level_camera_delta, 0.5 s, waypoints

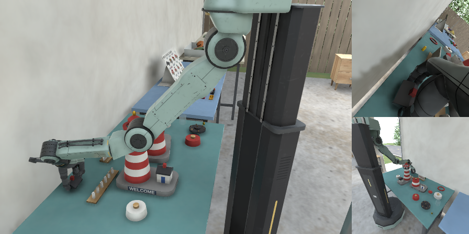R -446 778 988, 0 100 0, 17 0 99, 62, tips 20 16 149, 31 96 150, 8 96 150, -13 49 72. Base. Camera 810, 1 42 91, 100 -1 0

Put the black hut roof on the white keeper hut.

R540440530500499500485t501511499i500495499m500495499r500503495 B500500500
